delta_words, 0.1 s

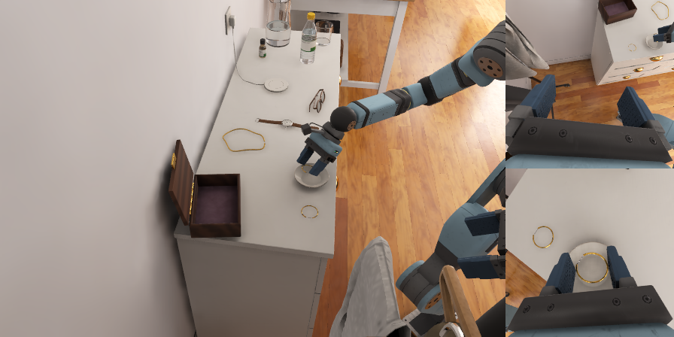R 167 894 940, -56 74 -37, -55 0 83, 50. L 374 600 431, -70 64 31, 46 8 88, 94. Camera 962, 0 69 72, 100 0 0

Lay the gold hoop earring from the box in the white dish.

R right 7 down 7 away 3 tipaway 0 close 5 L right 0
